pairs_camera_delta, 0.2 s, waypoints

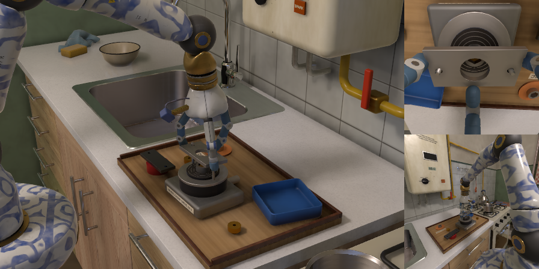R 21 29 1142, 12 86 50, -5 -49 87, 76, tips 0 -61 146, 58 36 147, -6 6 142. Base. Camera 660, -2 -90 -44

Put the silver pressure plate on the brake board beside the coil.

position x=-21 y=-49 z=+9 rotation rx=+0.0 ry=+0.4 rz=+0.4 grip=-15 thumb thumb_x=+0 thumb_y=+19 thumb_z=+0 index index_x=-19 index_y=-22 index_z=+0 middle middle_x=+5 middle_y=+0 middle_z=-3 | base forward=+0 left=+0 turn_left=+0.0
